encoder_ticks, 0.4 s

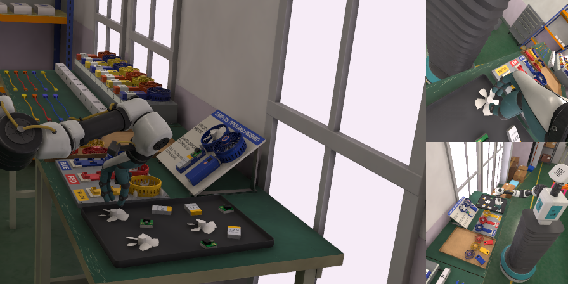R joints 8 45 93 83 -101 -87, 359 -377 53, 0 0 -100, -10 99 0, 26, tips 15 26 124, 24 67 126, 6 67 125, -10 40 66, -21 39 59. Torso joints 454. Base. Camera -484 -1575 645, 67 69 -28, 73 -67 9
2143,2565,3107,2995,904,1062,26,15,26,124,24,67,126,6,67,125,-10,40,66,-21,39,59,454,0,0,2048

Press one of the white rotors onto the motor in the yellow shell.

2143,2534,3078,2959,911,1037,26,15,26,124,24,68,126,6,68,125,-10,41,66,-21,39,59,454,0,0,2048
